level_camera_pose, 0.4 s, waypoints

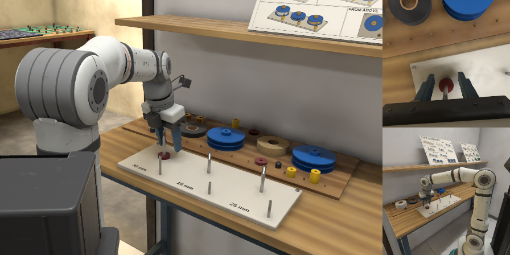R -44 399 851, 17 97 20, 76 0 -65, 47. Base. Camera 438, 1 38 92, 100 -3 0
R489600463517597520576500435047 B500500500

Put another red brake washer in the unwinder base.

R519593482520590538588501452047
